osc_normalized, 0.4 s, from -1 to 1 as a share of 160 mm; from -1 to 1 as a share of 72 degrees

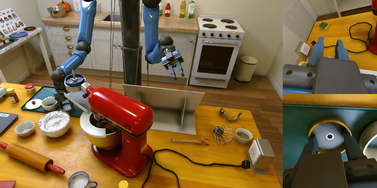R 591 -168 24, 0 0 -100, 38 -93 0, 57. L 533 493 360, 80 49 -34, 26 -80 -54, 27. Base. Camera 1335 587 837, -76 -26 -60, -33 94 1

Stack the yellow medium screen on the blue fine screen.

[0.104, 0.049, 0.472, 0.004, 0.046, 0.011, -0.28, 0.000, 0.000, 0.000, 0.000, 0.000, 0.000, 0.42, 0.000, 0.000, 0.000]
